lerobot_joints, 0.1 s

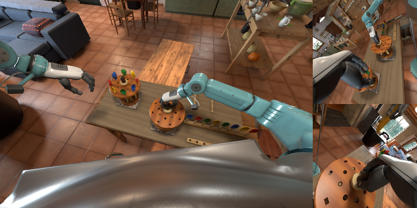R joints 38 42 -59 107 66 -57 -23, 383 -113 251, 0 -1 -100, 29 96 -1, 20, tips 15 29 124, 21 64 125, 4 64 125. L joints 44 60 -34 112 91 -76 -28, 407 249 425, 0 0 -100, -39 92 0, 28, tips 15 -25 125, 22 -68 126, 4 -68 125. Torso joints 519. Base. Camera 86 -9 782, 52 -7 -85, -13 -99 0
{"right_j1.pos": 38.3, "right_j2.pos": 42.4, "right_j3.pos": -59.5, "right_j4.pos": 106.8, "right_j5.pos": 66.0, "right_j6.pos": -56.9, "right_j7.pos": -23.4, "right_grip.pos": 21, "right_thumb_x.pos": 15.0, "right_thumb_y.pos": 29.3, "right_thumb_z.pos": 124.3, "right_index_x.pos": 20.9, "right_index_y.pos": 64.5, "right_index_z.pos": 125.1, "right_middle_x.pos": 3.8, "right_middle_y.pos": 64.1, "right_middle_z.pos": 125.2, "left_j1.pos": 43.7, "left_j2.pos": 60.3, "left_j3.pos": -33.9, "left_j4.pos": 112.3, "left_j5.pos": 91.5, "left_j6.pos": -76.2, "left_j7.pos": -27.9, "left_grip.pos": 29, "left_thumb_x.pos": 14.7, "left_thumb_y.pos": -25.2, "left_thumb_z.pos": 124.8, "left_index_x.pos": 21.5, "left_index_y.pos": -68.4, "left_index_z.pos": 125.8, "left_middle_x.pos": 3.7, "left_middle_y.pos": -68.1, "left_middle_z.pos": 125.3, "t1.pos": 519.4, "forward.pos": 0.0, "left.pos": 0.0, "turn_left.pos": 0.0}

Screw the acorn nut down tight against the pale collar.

{"right_j1.pos": 26.5, "right_j2.pos": 39.2, "right_j3.pos": -51.2, "right_j4.pos": 116.1, "right_j5.pos": 36.6, "right_j6.pos": -62.4, "right_j7.pos": 12.8, "right_grip.pos": 5, "right_thumb_x.pos": 16.1, "right_thumb_y.pos": 42.8, "right_thumb_z.pos": 120.4, "right_index_x.pos": 20.3, "right_index_y.pos": 56.7, "right_index_z.pos": 123.1, "right_middle_x.pos": 4.0, "right_middle_y.pos": 59.8, "right_middle_z.pos": 123.7, "left_j1.pos": 43.7, "left_j2.pos": 60.2, "left_j3.pos": -33.9, "left_j4.pos": 112.2, "left_j5.pos": 91.4, "left_j6.pos": -76.3, "left_j7.pos": -28.0, "left_grip.pos": 29, "left_thumb_x.pos": 14.9, "left_thumb_y.pos": -24.5, "left_thumb_z.pos": 124.8, "left_index_x.pos": 21.5, "left_index_y.pos": -67.6, "left_index_z.pos": 125.8, "left_middle_x.pos": 3.7, "left_middle_y.pos": -68.5, "left_middle_z.pos": 125.3, "t1.pos": 519.4, "forward.pos": 0.0, "left.pos": 0.0, "turn_left.pos": 0.0}
